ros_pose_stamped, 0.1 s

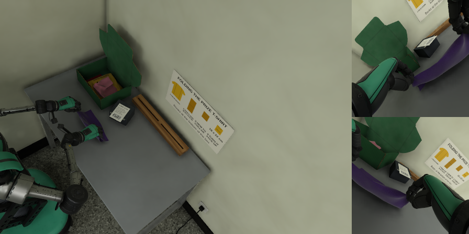R 516 -93 98, 41 3 -91, 91 6 41, 0, tips 16 46 122, 21 57 125, 5 55 124, -12 52 122, -28 53 109. L 513 106 82, 41 -4 -91, -90 11 -41, 0, tips 16 -49 121, 19 -60 126, 4 -56 125, -12 -52 122, -27 -54 109. Base. Camera 131 -797 1534, 48 30 -82, 74 -65 19
right_pose: {position: {x: 0.5162, y: -0.0932, z: 0.0984}, orientation: {x: 0.669, y: 0.714, z: 0.152, w: 0.141}}
right_gripper: {position: 0.0000}
right_thumb: {thumb_x: 0.0155, thumb_y: 0.0457, thumb_z: 0.1216}
right_index: {index_x: 0.0205, index_y: 0.0574, index_z: 0.1255}
right_middle: {middle_x: 0.0046, middle_y: 0.0551, middle_z: 0.1238}
right_ring: {ring_x: -0.0123, ring_y: 0.0516, ring_z: 0.1218}
right_little: {little_x: -0.0278, little_y: 0.0532, little_z: 0.1093}
left_pose: {position: {x: 0.5133, y: 0.1064, z: 0.0825}, orientation: {x: -0.648, y: 0.732, z: -0.153, w: 0.145}}
left_gripper: {position: 0.0000}
left_thumb: {thumb_x: 0.0160, thumb_y: -0.0487, thumb_z: 0.1207}
left_index: {index_x: 0.0194, index_y: -0.0605, index_z: 0.1261}
left_middle: {middle_x: 0.0042, middle_y: -0.0561, middle_z: 0.1247}
left_ring: {ring_x: -0.0122, ring_y: -0.0518, ring_z: 0.1218}
left_little: {little_x: -0.0274, little_y: -0.0535, little_z: 0.1091}
base: {forward: 0.0000, left: 0.0000, turn_left: 0.000}

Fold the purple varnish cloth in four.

right_pose: {position: {x: 0.4954, y: -0.0932, z: 0.0784}, orientation: {x: 0.667, y: 0.712, z: 0.161, w: 0.151}}
right_gripper: {position: 0.0004}
right_thumb: {thumb_x: 0.0190, thumb_y: 0.0691, thumb_z: 0.1093}
right_index: {index_x: 0.0197, index_y: 0.0391, index_z: 0.1174}
right_middle: {middle_x: 0.0049, middle_y: 0.0487, middle_z: 0.1207}
right_little: {little_x: -0.0277, little_y: 0.0536, little_z: 0.1093}
left_pose: {position: {x: 0.4954, y: 0.1066, z: 0.0657}, orientation: {x: -0.646, y: 0.730, z: -0.162, w: 0.154}}
left_thumb: {thumb_x: 0.0187, thumb_y: -0.0693, thumb_z: 0.1091}
left_index: {index_x: 0.0196, index_y: -0.0403, index_z: 0.1177}
left_middle: {middle_x: 0.0047, middle_y: -0.0489, middle_z: 0.1213}
left_ring: {ring_x: -0.0122, ring_y: -0.0526, ring_z: 0.1218}
left_little: {little_x: -0.0274, little_y: -0.0539, little_z: 0.1091}
